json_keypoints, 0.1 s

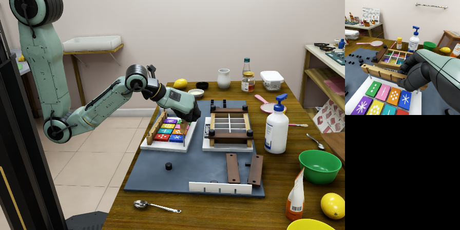R 510 -21 114, 23 43 -87, 89 -45 1, 11, tips 19 41 148, 31 71 150, 8 71 150, -14 51 67. Base. Camera 306 -961 577, 14 89 -43, 98 -19 -7
{"arm": {"points": [481.8, -73.0, 218.3, 495.7, -13.9, 113.6, 523.4, -27.7, 114.0], "thumb": [19.0, 41.1, 148.1], "index": [31.0, 70.8, 149.7], "middle": [7.8, 71.3, 149.6], "ring": [-13.6, 51.1, 67.3]}, "base": [0.0, 0.0, 0.000]}

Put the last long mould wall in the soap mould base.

{"arm": {"points": [482.0, -74.0, 215.2, 500.7, -17.3, 110.6, 518.6, -26.3, 110.9], "thumb": [20.4, 56.1, 143.5], "index": [29.6, 62.7, 147.0], "middle": [7.4, 64.6, 146.2], "ring": [-13.6, 51.2, 67.3]}, "base": [0.1, 0.0, 0.000]}
